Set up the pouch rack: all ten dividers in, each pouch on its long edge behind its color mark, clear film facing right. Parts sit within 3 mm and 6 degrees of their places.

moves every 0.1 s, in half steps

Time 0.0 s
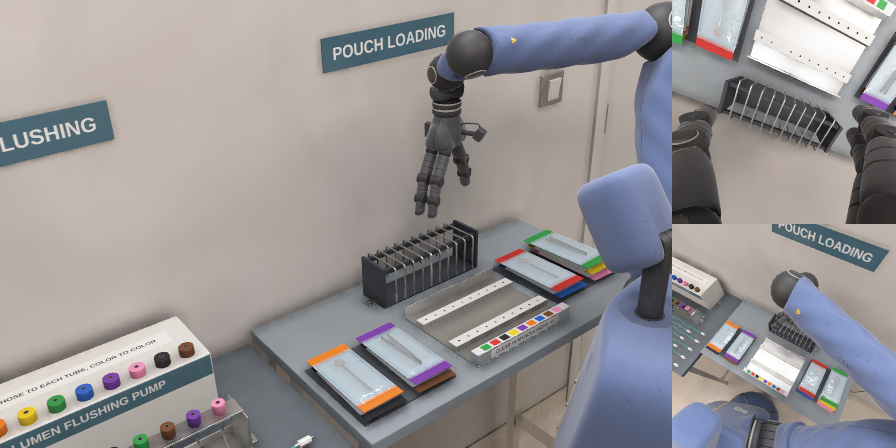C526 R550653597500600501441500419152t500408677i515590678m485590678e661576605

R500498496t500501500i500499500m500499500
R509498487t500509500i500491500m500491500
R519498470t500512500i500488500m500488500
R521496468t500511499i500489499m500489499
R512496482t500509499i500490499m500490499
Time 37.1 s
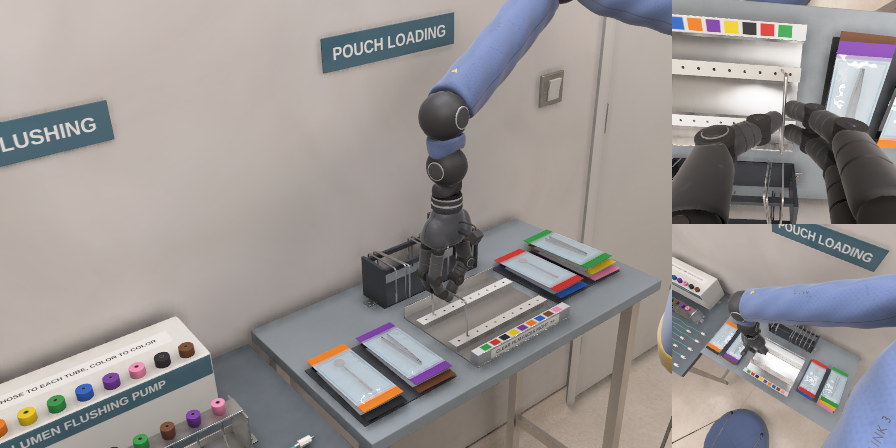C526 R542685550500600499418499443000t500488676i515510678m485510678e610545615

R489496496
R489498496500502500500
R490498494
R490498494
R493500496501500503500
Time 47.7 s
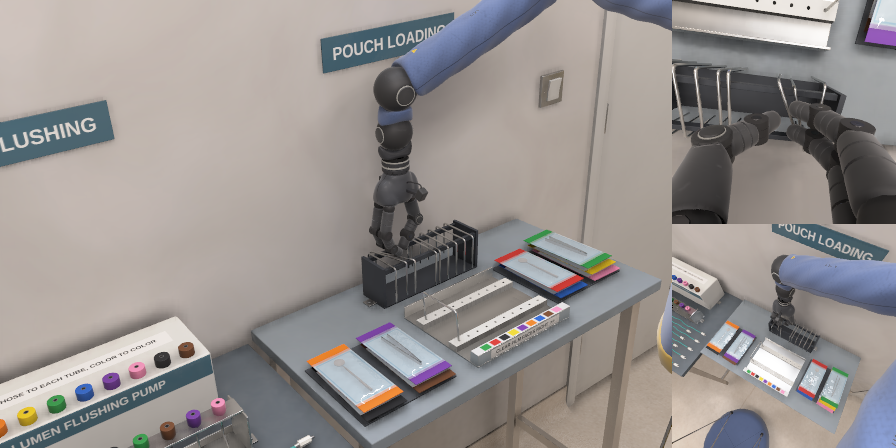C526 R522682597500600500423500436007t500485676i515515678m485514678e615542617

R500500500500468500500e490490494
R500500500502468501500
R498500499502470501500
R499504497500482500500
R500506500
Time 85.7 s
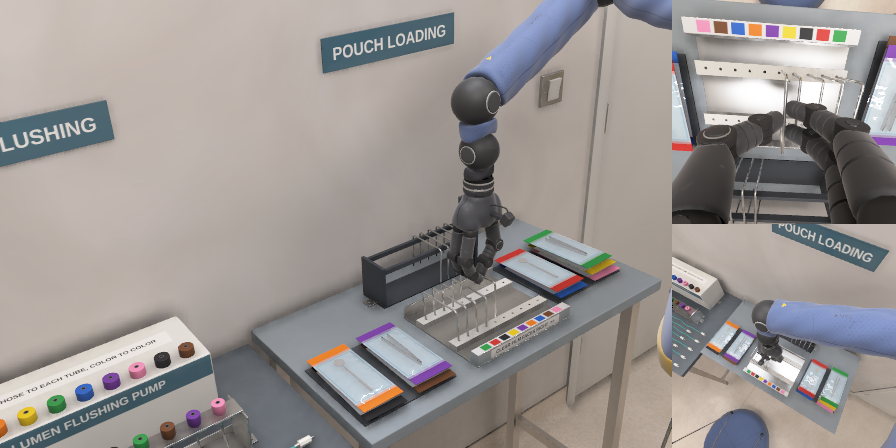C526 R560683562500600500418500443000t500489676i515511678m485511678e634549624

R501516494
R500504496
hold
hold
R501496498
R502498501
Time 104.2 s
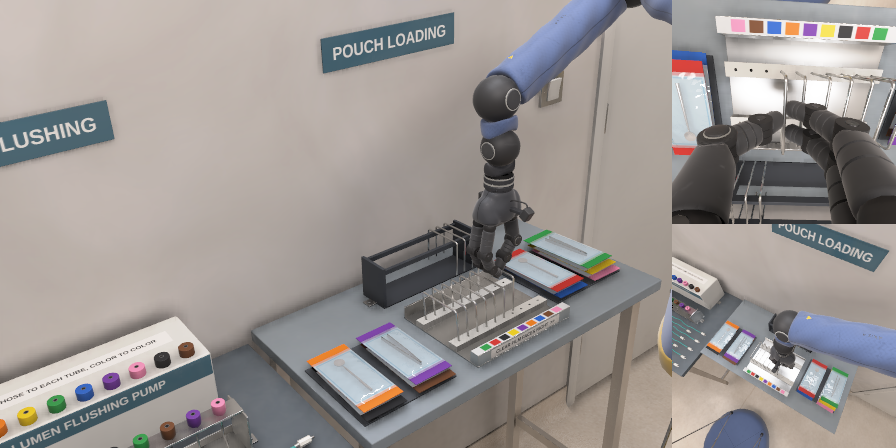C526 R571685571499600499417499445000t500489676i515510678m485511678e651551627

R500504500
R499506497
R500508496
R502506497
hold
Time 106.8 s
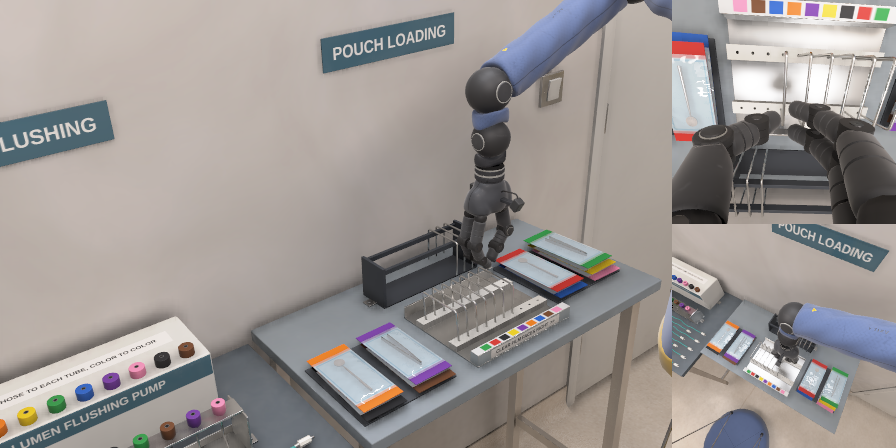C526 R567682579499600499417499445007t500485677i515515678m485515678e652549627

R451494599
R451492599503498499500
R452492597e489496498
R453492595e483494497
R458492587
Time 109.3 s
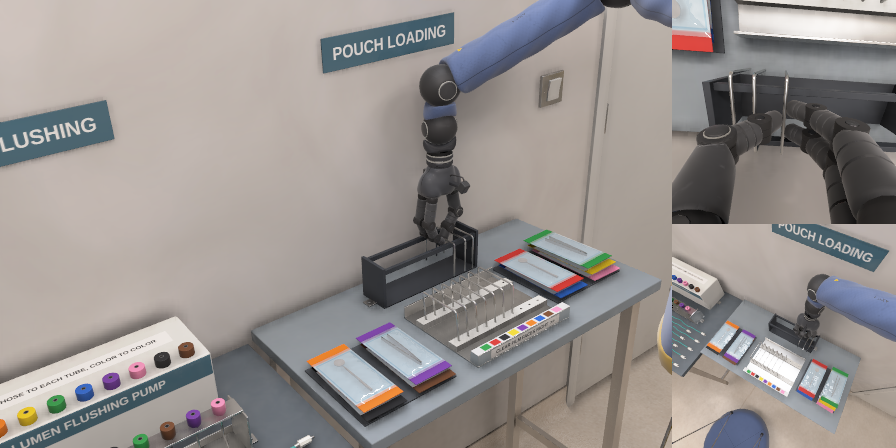C526 R548688616500600500418500443001t500487677i515511679m485511679e644551626

Rt500507497i500496498m500495498
R499494497t500510495i500495497m500493497
R499476497
R499452497t500509496i500493497m500493497
R502422497e511462497
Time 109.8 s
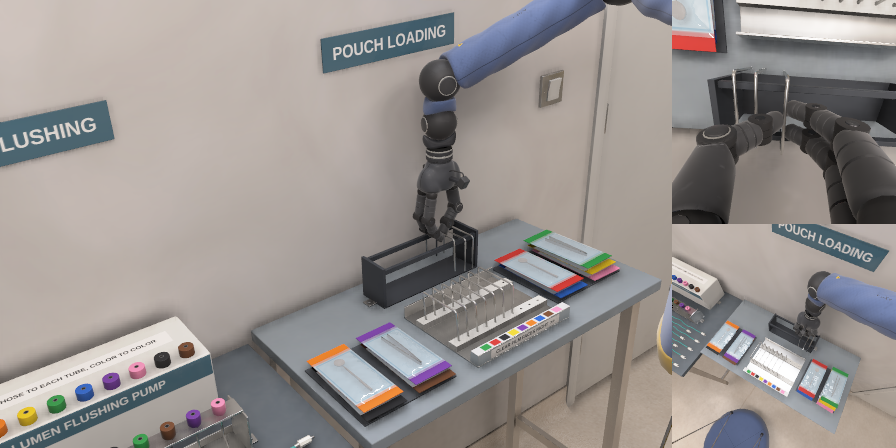C526 R548683616500600500418500443000t500489676i515511678m485511678e646549626

R501402494
R505394487
R515404474
R538444448e531474500
R558484423e536492503
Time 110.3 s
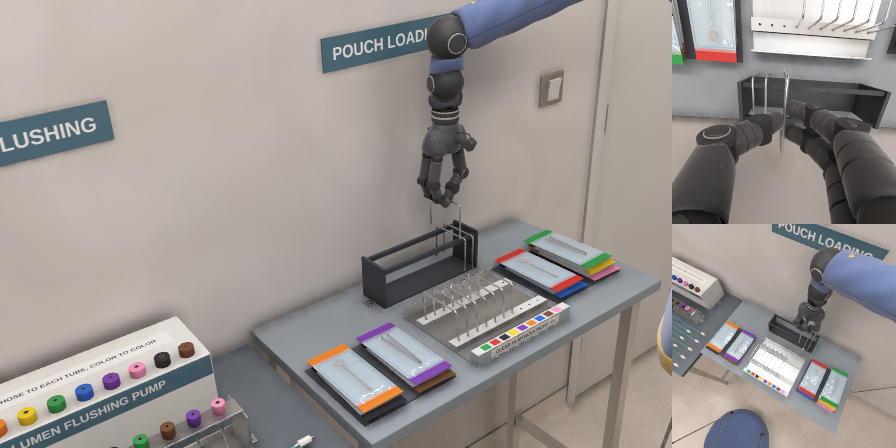C526 R552661611499600500418499443000t500489676i515511678m485510678e653537626

R567514407e532510505
R565526406e526520506
R560540407e513530505
R555550412e504536505
R550556416e500538504
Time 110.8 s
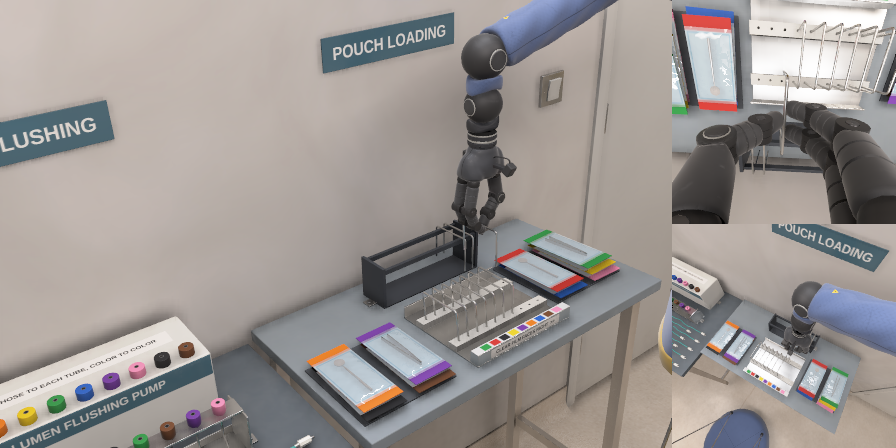C526 R568670587500600501418500443000t500489676i515511678m485510678e659542627

R547556421e500538504
R538548436498500499500
R527538455
R514532473
R506528482
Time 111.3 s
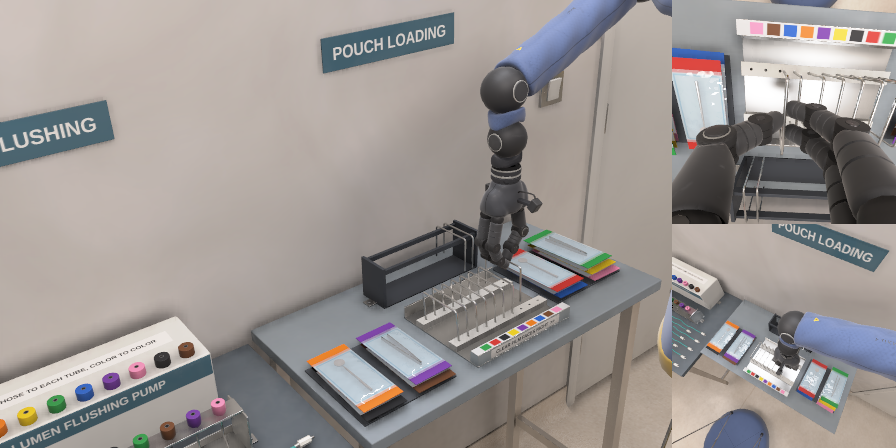C526 R576682573500600500418500443000t500489676i515511678m485510678e656549627

R501516491
hold
hold
hold
R501496498
R502498501
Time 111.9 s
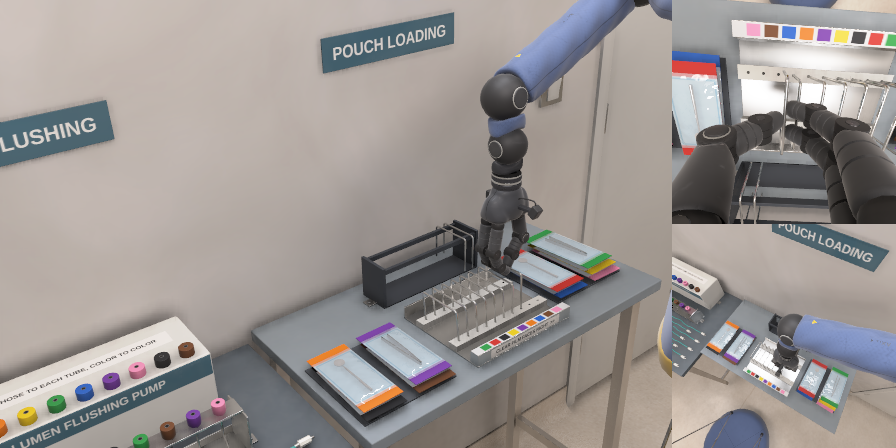C526 R576685573500600500418500443000t500489676i515511678m485510678e655551628

R502498504
R501498505
R501498505501500498500
R504498505
R503500502
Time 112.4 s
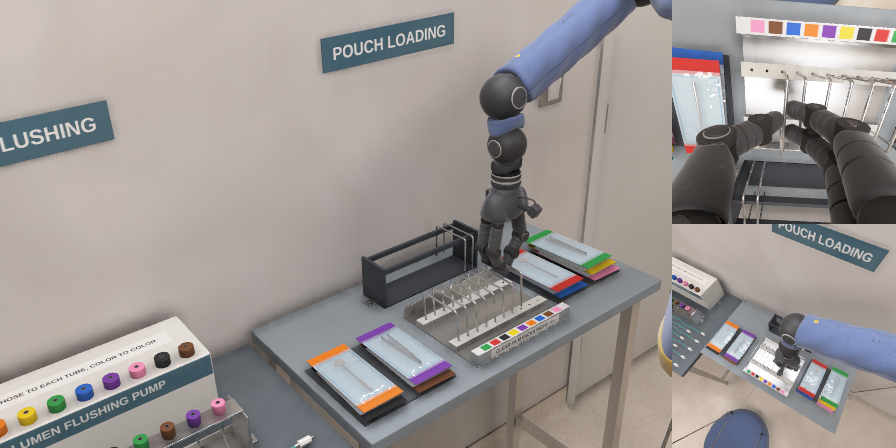C526 R576685575501600500418501443000t500489676i515511678m485510678e656551628

R502504501
R501506498
R499506497
R499504497
hold
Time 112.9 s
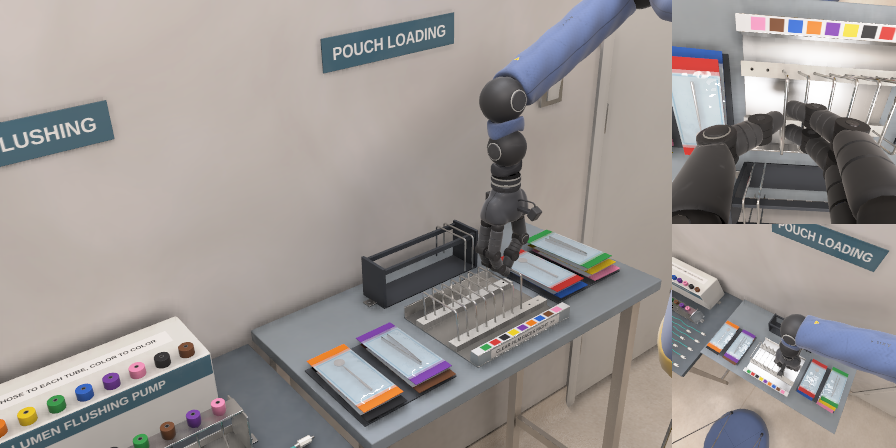C526 R577687575501600500418501443000t500489676i515511678m485510678e656552628

hold
hold
R502502497
R502508497
R503510499
R503508499t500506498i500495498m500494498e502502501
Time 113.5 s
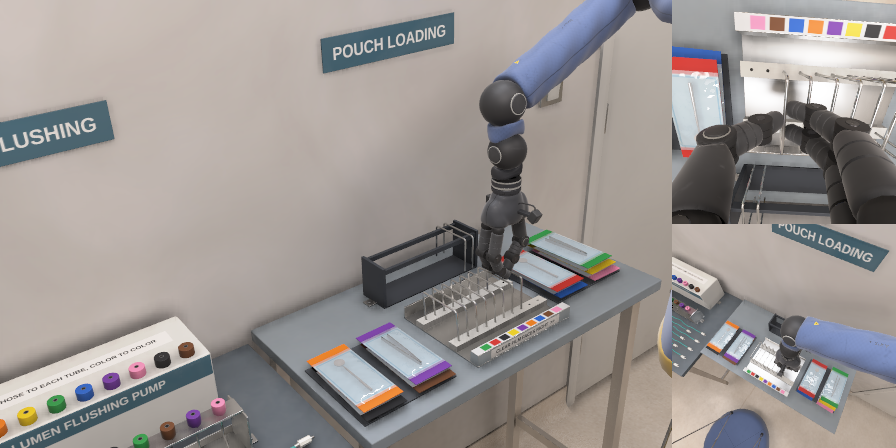C526 R577689575501600500418501443000t500489676i515511678m485510678e656554628

Rt500502499i500498499m500498499
R502498497502498501500t500499500i500501500m500501500
Rt500498500i500502500m500502500
R499496497t500498500i500503500m500503500
hold
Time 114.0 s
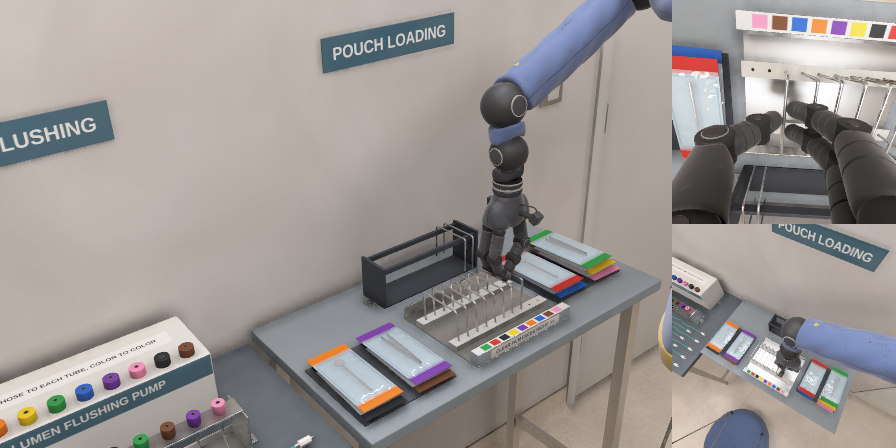C526 R577690575501600501418501443004t500486677i515513678m485512678e656553628

hold
Ri500502500m500502500
Rm500503500
R495490492
R492482490i500502501m500503501
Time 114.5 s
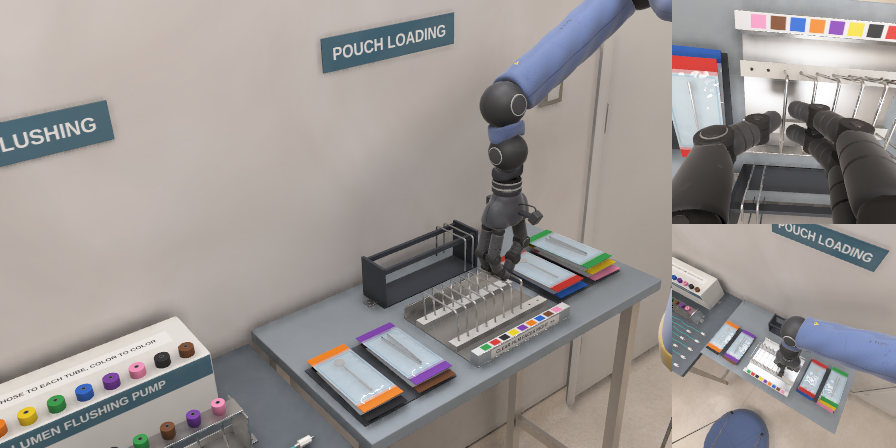C526 R577688575500600500418501443006t500486677i515514678m485514677e655553628

R491468495
R490460508
R480466542t500499500i500499500m500499500
R465480575i500499500m500499500e516488500
R454488594500502500500e507490500
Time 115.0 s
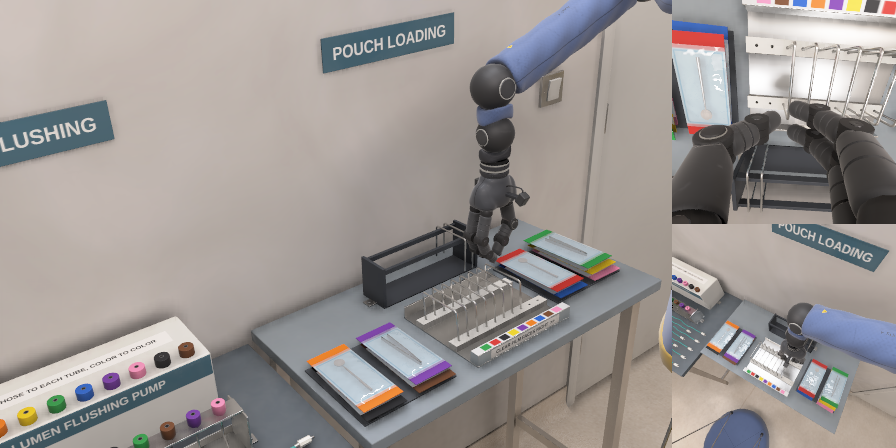C526 R571682586501600500418501443007t500485677i515514678m485515678e657549628

R450492600t500499500e504494500
R451494599e496500500
R452494597e491498499
R452490593e487496499
R458492587502500501500e480500498
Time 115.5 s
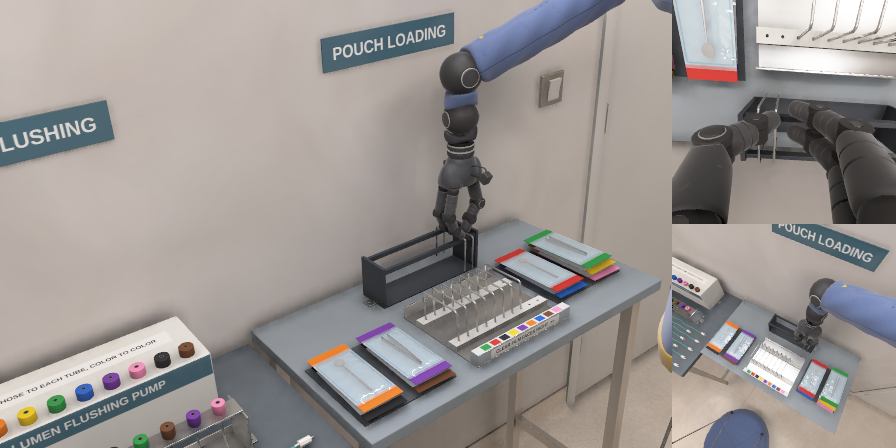C526 R558680612501600500418500443008t500484677i515514678m485515678e655547627

R468494565e487500499
R481496540
R492496518502500501500
hold
hold
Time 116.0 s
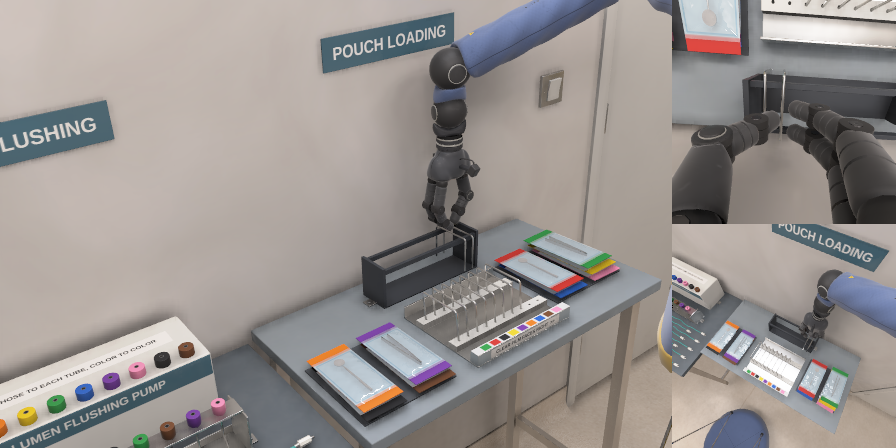C526 R555680620500600500418500443008t500484677i515514678m485515678e653547627

hold
R500510496
R500522496
R500526496
R498520496
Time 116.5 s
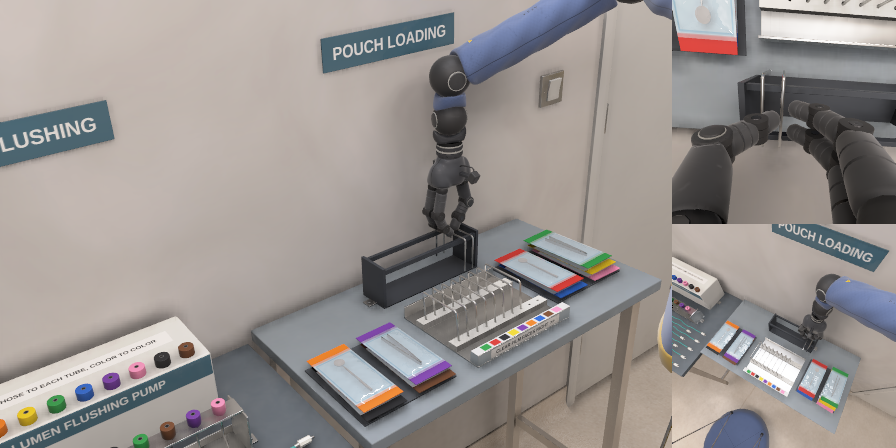C526 R555685620500600500418500443008t500484677i515514678m485515678e652549627

R494512494
R492504490
R493504491
R499508495
hold
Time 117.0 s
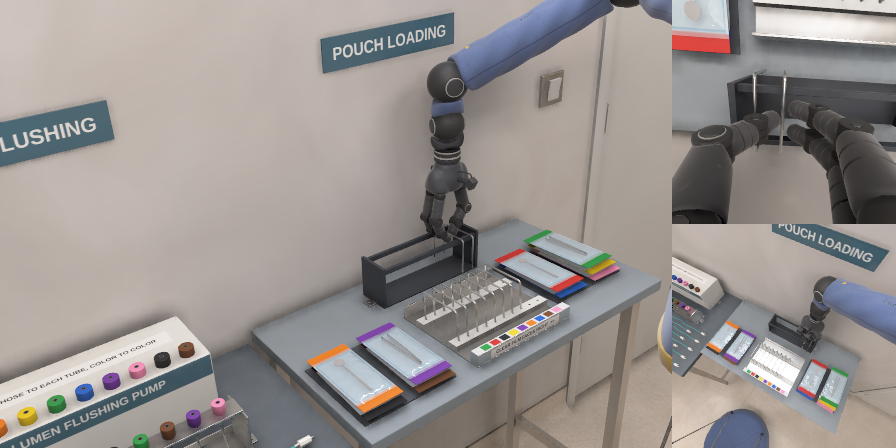C526 R553688619500600500418500443008t500484677i515514678m485515678e650551627

hold
hold
Rt500505500i500494500m500495500
hold
Rt500505500i500494500m500494500
Rt500501499i500498499m500499499
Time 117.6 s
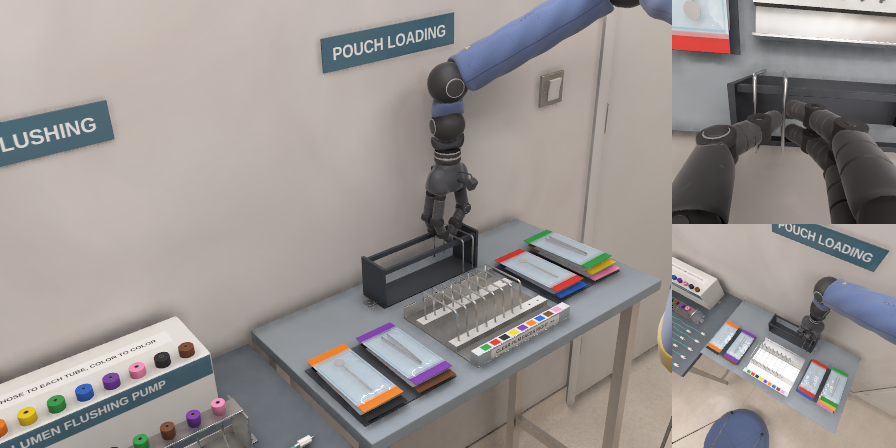C526 R553688619500600500418500443001t500487677i515511679m485511679e650551627

Rt500504498i500496498m500497498
Rt500508496i500494497m500495497
Rt500510496i500493497m500493497
Rt500509496
R499486497
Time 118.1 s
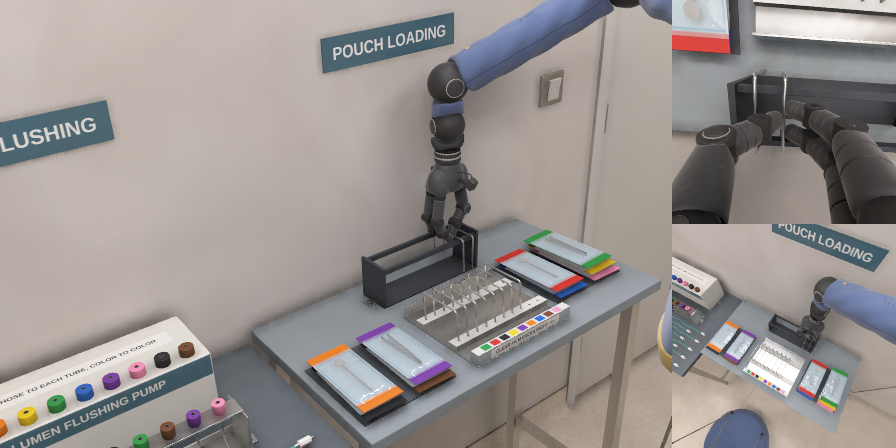C526 R553688619500600500418500443000t500488676i515510678m485511678e650551627

R499466497e503484499
R499438497e510468499
R500410496e515456498
R505396491e523454497
R510394483e525454496
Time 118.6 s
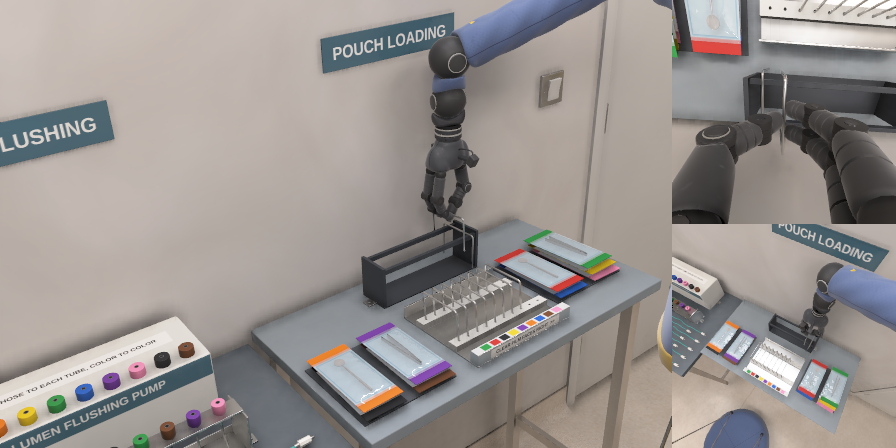C526 R554671619499600500418500443000t500488676i515510678m485511678e654542627

R527422462e533468499
R549466434e538490502
R565502413e544506505
R567518407e536518505
R561532408e525526505
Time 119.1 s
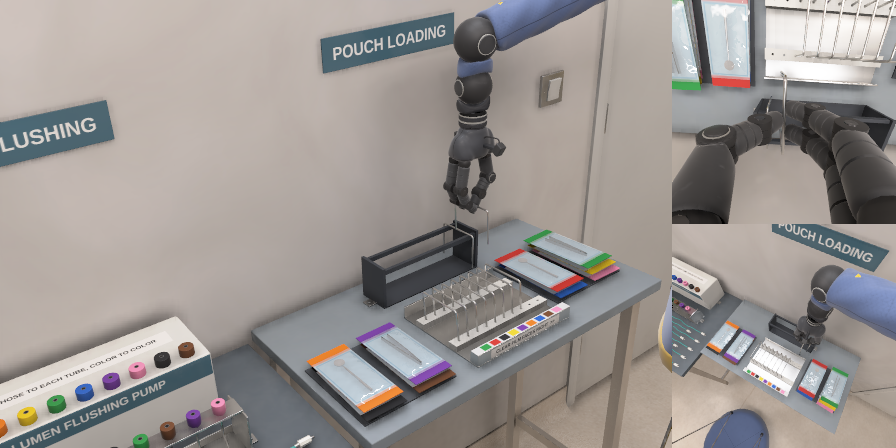C526 R566663602499600501418500443000t500488676i515510678m485511678e664539627

R556548410e513532505
R551554414e510534506
R549556417e506536506
R545550429e504538505
R533542445e496530502
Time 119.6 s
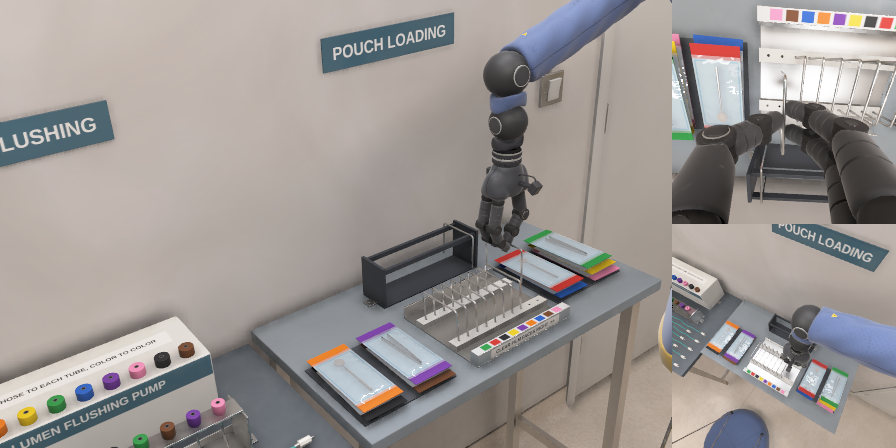C526 R579677581500600501418500443000t500488676i515510678m485511678e665547628

R519536465
R506530478
R503522488
R501510494
hold
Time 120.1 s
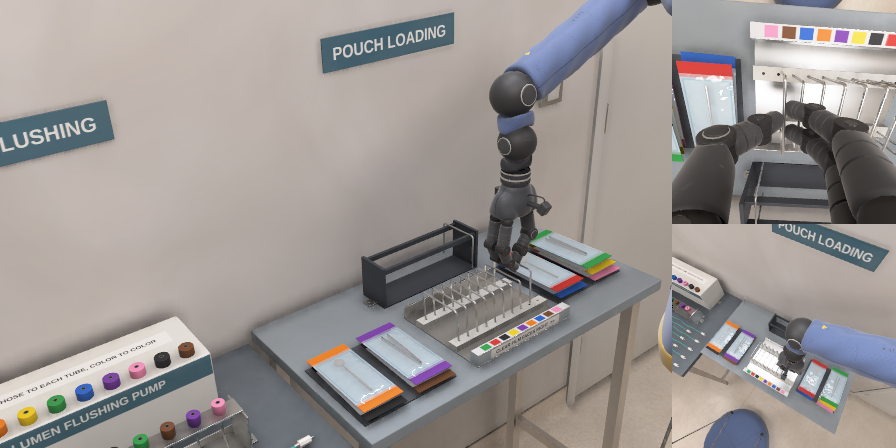C526 R581685576500600500418500443000t500488676i515510678m485511678e662551628

hold
hold
R500496500500502500500
R502498504499502502500
R503498507499504502500
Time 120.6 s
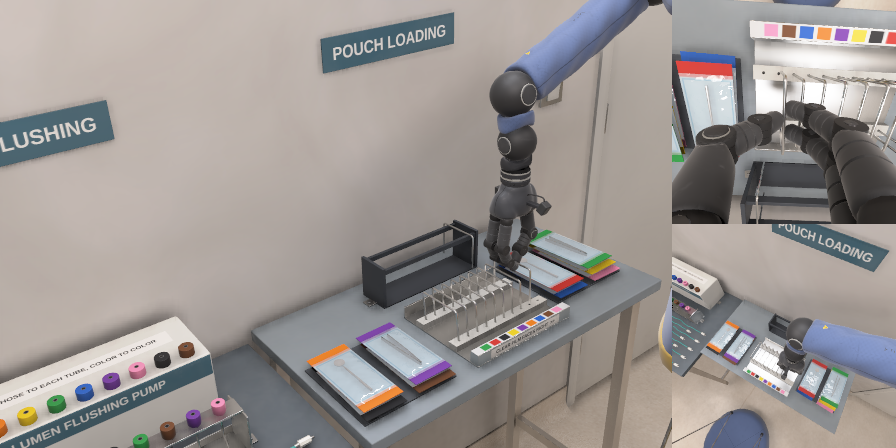C526 R581685577500600500417500444000t500488676i515510678m485511678e664551628

R505498508499504502500
R503500507499502502500
R502504501
R501506498
R500508496
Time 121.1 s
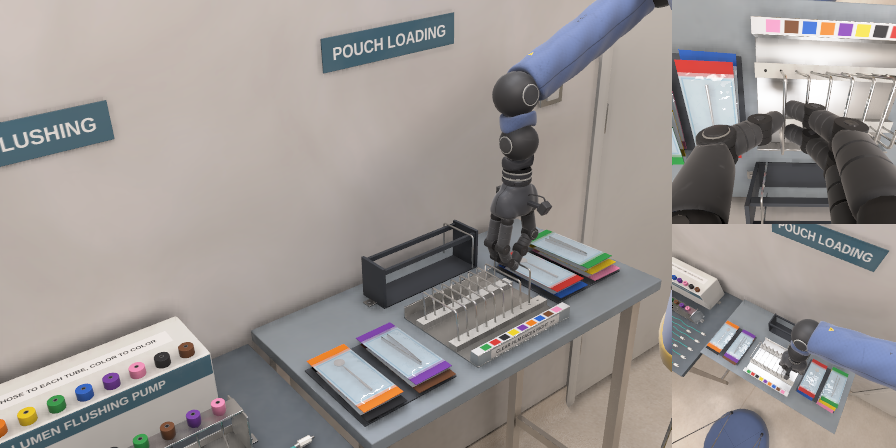C526 R582686579499600499416498445000t500488676i515510678m485511678e666552628

R500506496
hold
hold
R501496498
hold
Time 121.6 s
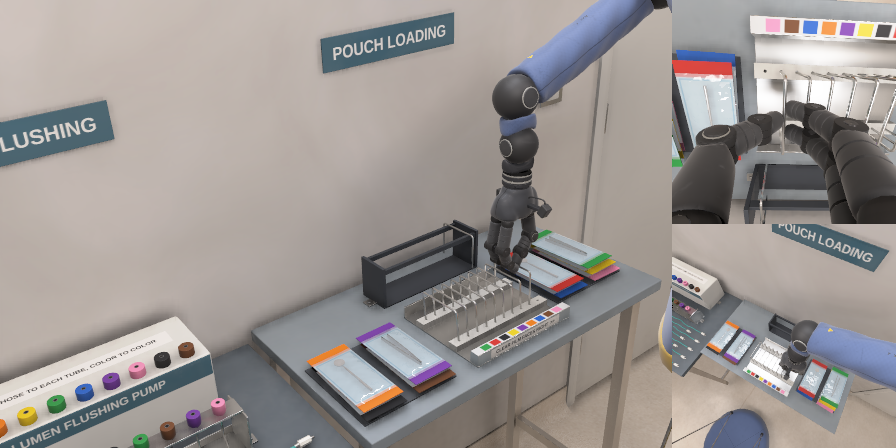C526 R582687578499600499416498445000t500488676i515510678m485511678e666553628

hold
R499502497
R501508498
R503510499
R503508499t500506498i500494498m500495499
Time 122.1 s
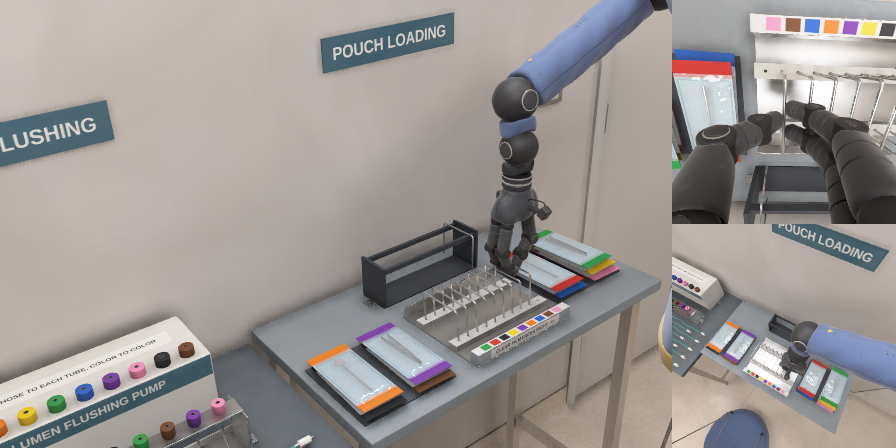C526 R582689579499600499416498445000t500488676i515510678m485511678e666554629

Rt500502499i500498499m500498499
Rt500499500i500501500m500501500
Rt500498500i500502500m500502500
Rt500497500i500503500m500503500
hold
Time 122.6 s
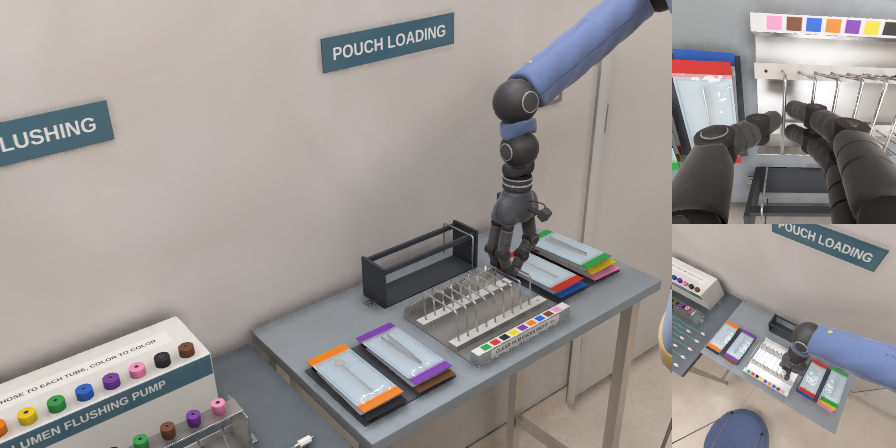C526 R582690579498600499416498445004t500486677i515511678m485512678e666555629

hold
Rt500500499i500502500m500503500
Ri500502500
R497492493t500501500
R492482490i500502500e496486500
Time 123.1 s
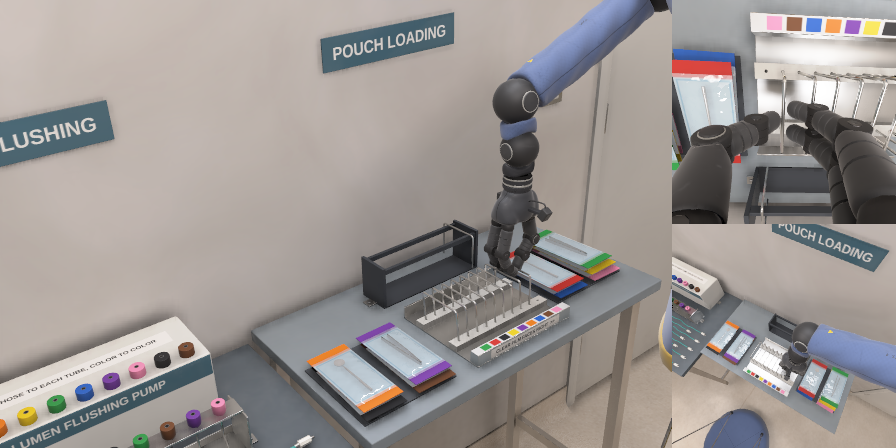C526 R582689579498600499416498445006t500485676i515513678m485514677e666555629

R491468495m500502501
R489458507m500501500
R478466541t500499500i500501500m500499500
R463480574m500499500
R454490594501498498500e494488499
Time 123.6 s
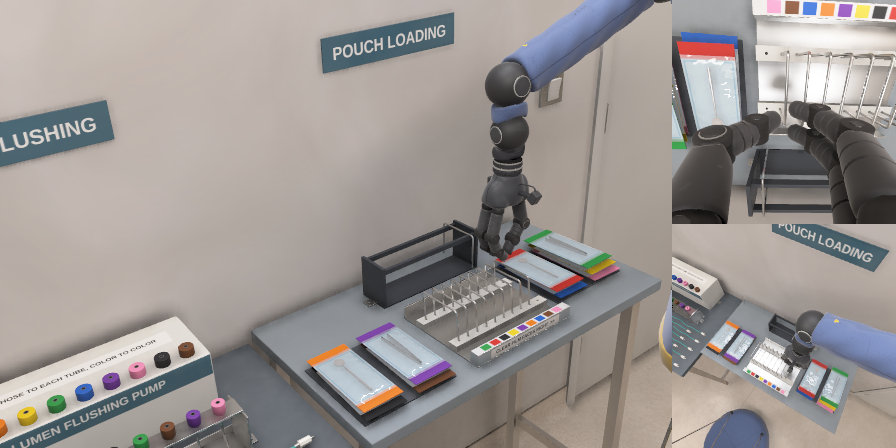C526 R577682587498600499416498445008t500485676i515515678m485515678e667550628

R449494598
R446492598
R450492596
R452492593503498499500e473492498
R457494584
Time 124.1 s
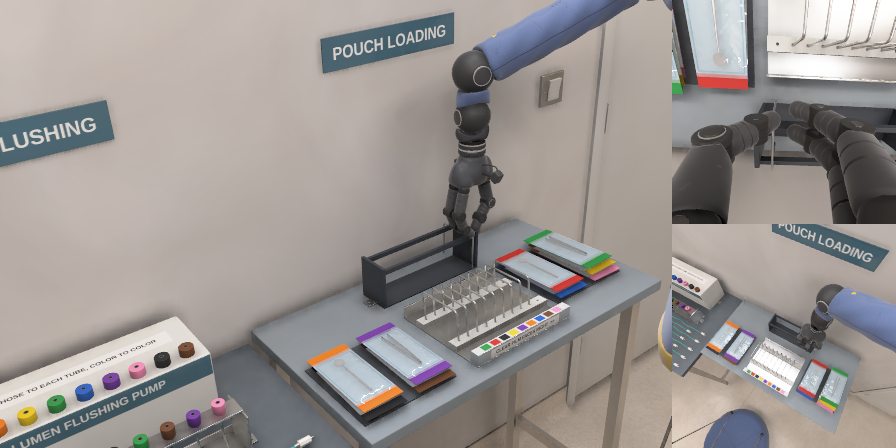C526 R564681613500600499417499444008t500484676i515515678m485515678e661548628

R466492561
R478494541
R490496517
R498496503
hold
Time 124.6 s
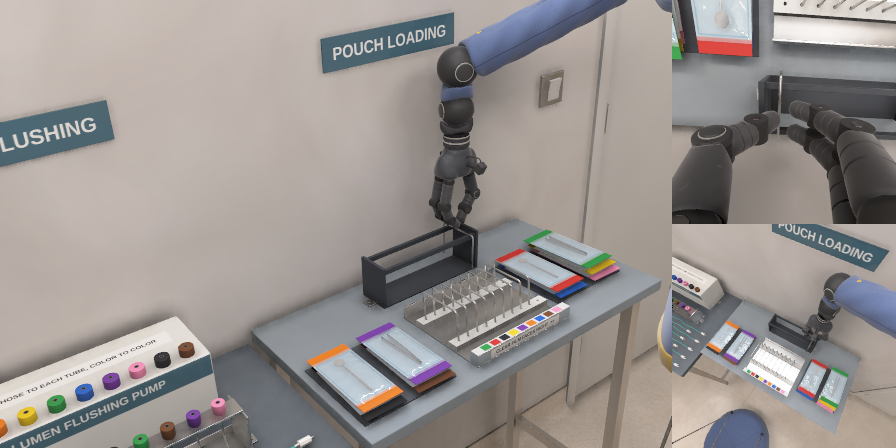C526 R559680623500600499417500444008t500484676i515515678m485515678e657547628

hold
R501510498
R503524499
R504526498
R500520496
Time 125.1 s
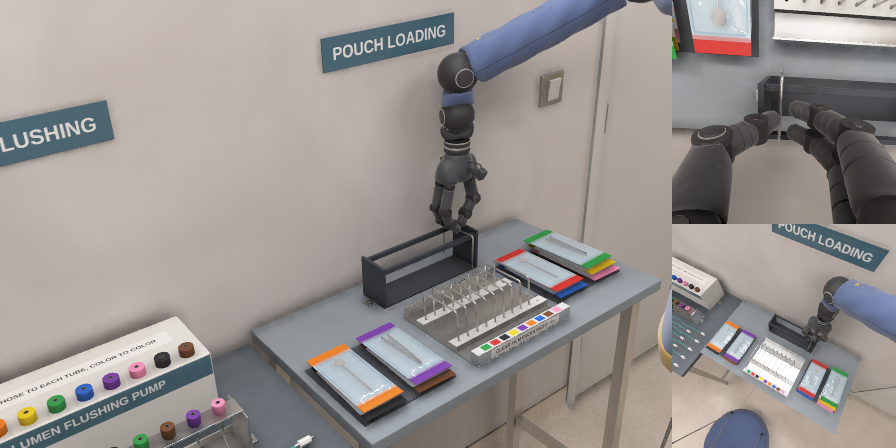C526 R559684623500600499417500444008t500484676i515515678m485515678e657550628

R492510490
R487506487e476504497
R490506489
R498506496
R504506498
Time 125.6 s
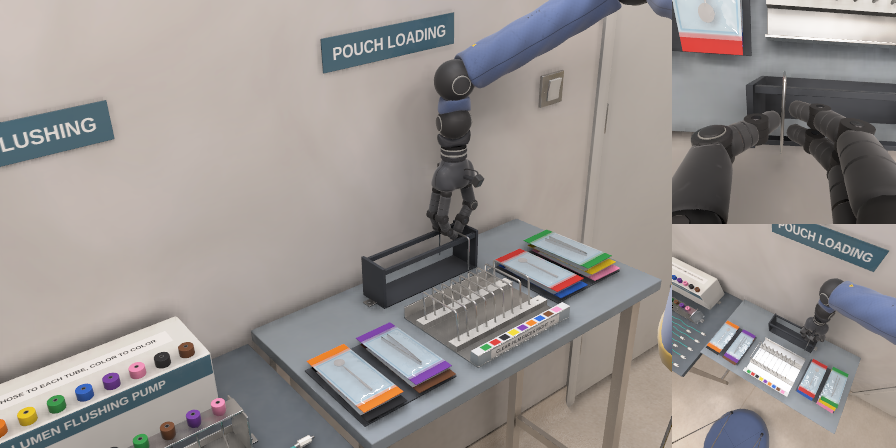C526 R557687622500600500417500444008t500485676i515515678m485515678e654550628

hold
hold
Rt500503500i500496500m500496500
Rt500504500i500495500
R499496497t500504500i500495500m500495500
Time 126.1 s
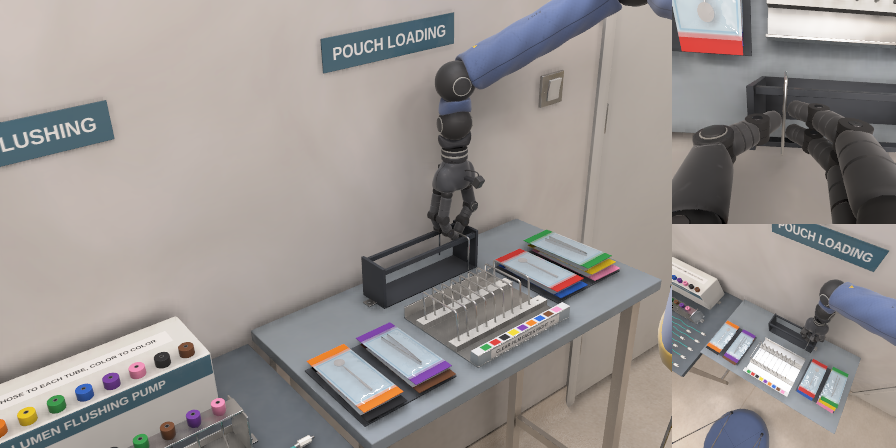C526 R558688622500600500417500444003t500487676i515512678m485512678e654551628

Rt500504500i500495500m500495500
Rt500501499i500499499m500499499
Rt500504498i500497498m500497498
Rt500508496i500495497m500495497
Ri500494497
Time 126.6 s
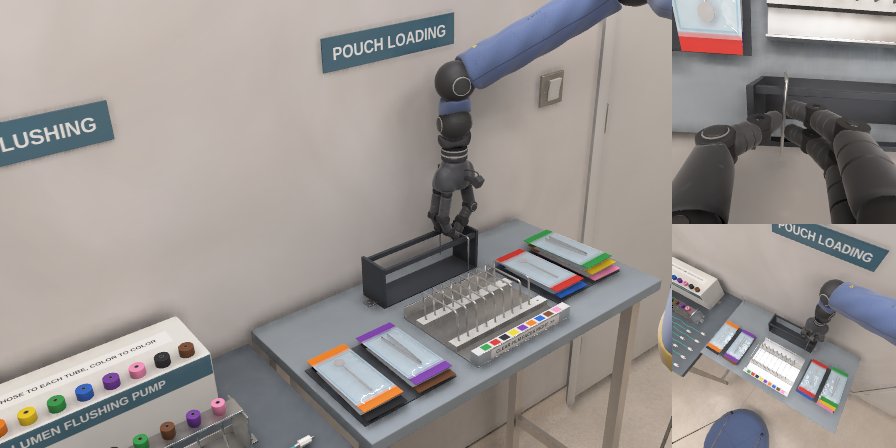C526 R558688622500600500417500444000t500488676i515511678m485511678e654551628

R500492496t500508497i500494498m500494498
R500476496
R499452497
R499424497
R500402496e516452496
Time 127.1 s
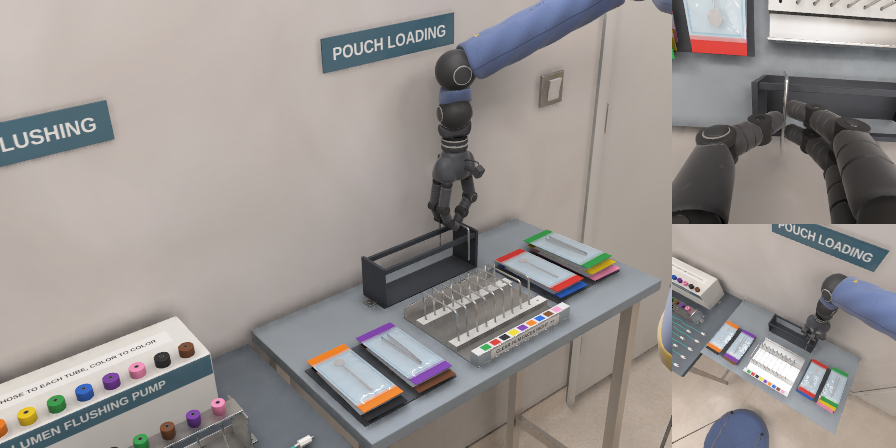C526 R557679622499600500417499444000t500488676i515511678m485511678e657547627

R509394489
R519404476
R541442450
R563484426e546498501
R573514413e543510502
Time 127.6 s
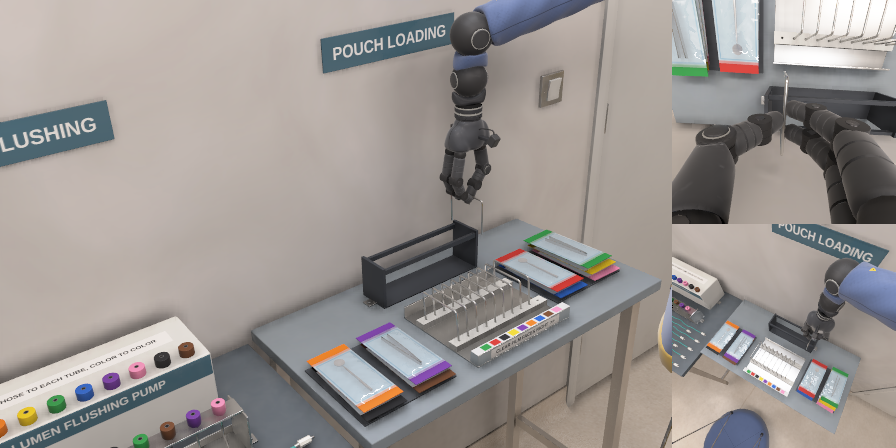C526 R566662613499600500417500444000t500488676i515511678m485511678e667538627

R570526409e536520503
R563542409e526530504
R555550412e514534504
R550554416e511536504
R548554419e505536503
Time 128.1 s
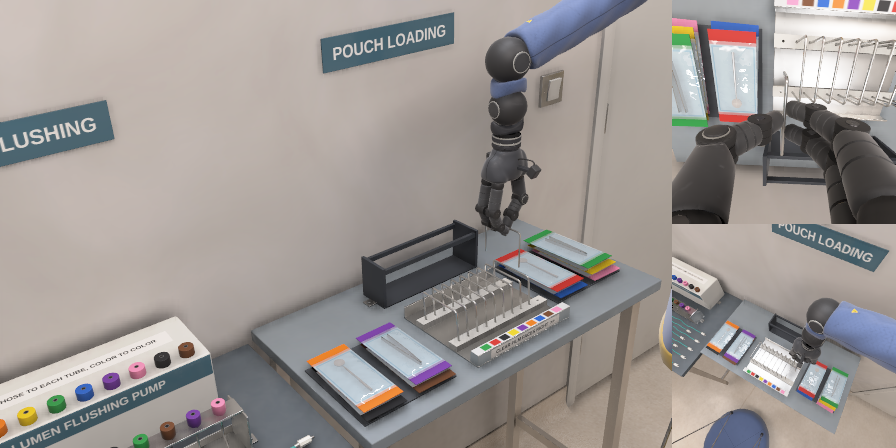C526 R581673591500600500417500444000t500488676i515511678m485511678e673544628

R538548436
R525540454
R512532472
R505528484
R501514491
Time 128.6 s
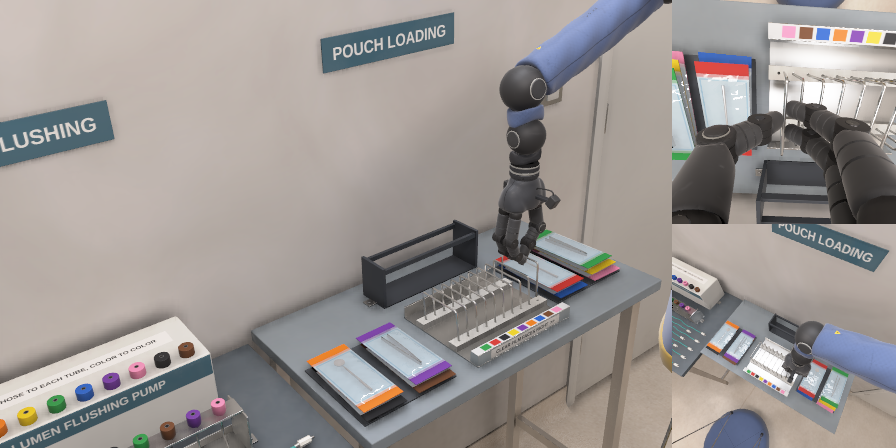C526 R587684580500600500417500444000t500488676i515511678m485511678e671551628

R500504496
hold
hold
R501496498
R502496501501498498500
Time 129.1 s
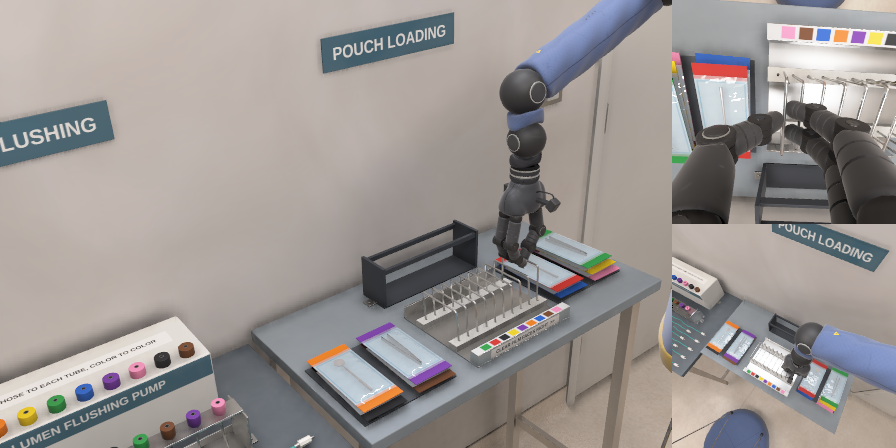C526 R587685580500600500417500444000t500488676i515511678m485511678e671552628

R504498505
R503500507502500497500
R503500507504500498500
R502502504
R503504499
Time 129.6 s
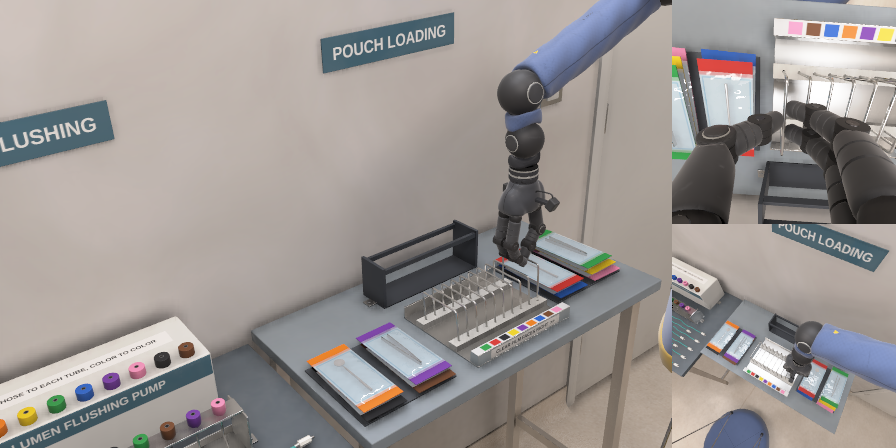C526 R587686582502600501418502443000t500488676i515511678m485511678e670552628

R502506497
R500506496
R499504497
hold
hold
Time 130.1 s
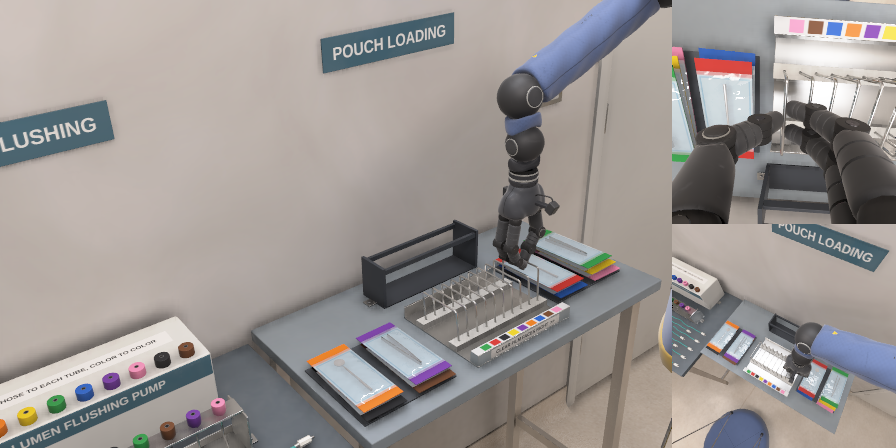C526 R587687582502600501418502443000t500488676i515511678m485511678e669553628

hold
R502502497
R504508498e504502500
R503510499
R503506499t500505498i500495498m500495498
Rt500502499i500498499m500498499
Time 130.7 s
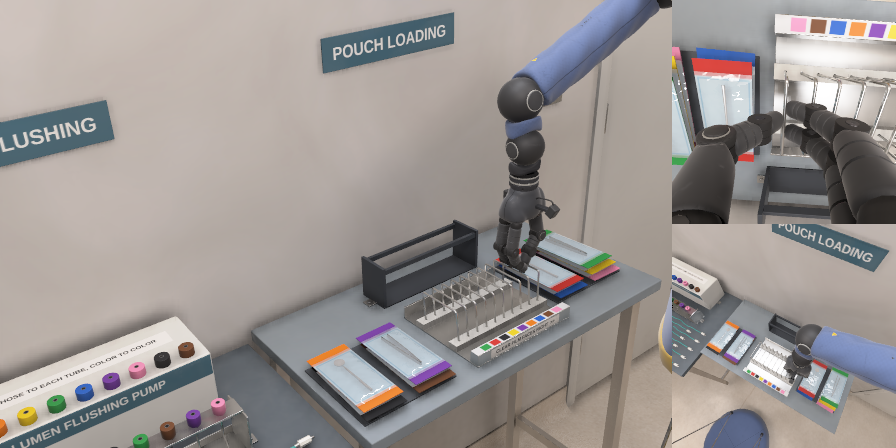C526 R588690582502600501418502443000t500488676i515511678m485510678e669553628

Rt500499500i500501500m500501500
Rt500498500i500502500m500503500
Rt500498500i500503500m500503500
R499498497
R499498497499500502500
